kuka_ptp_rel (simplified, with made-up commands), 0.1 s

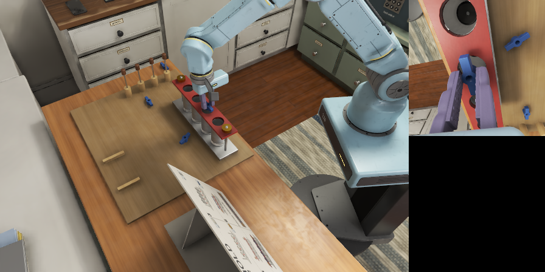R joints 5 39 -1 93 -6 62 33, 595 -22 1005, -7 15 -99, 88 47 1, 17. Torso joints 580. Camera 640 693 1703, -4 -64 -76, -100 8 -2

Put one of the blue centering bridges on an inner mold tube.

PTP_REL {A1 0.32, A2 0.61, A3 0.10, A4 -0.86, A5 0.05, A6 1.47, A7 -0.15}
GRIP(9.5)
